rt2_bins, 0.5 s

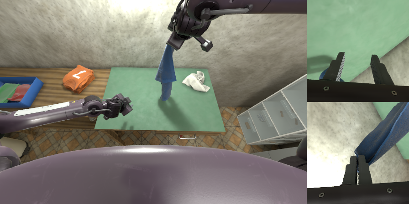R 584 -93 510, 77 -1 -64, -54 51 -67, 2. L 469 151 173, 60 -13 -79, 69 59 43, 46. Base. Head 0 60. Camera 123 1 779, 50 0 -87, 0 -100 0

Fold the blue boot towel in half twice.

0 131 131 124 157 146 102 255 130 99 142 89 99 161 191 128 128 128 128 128
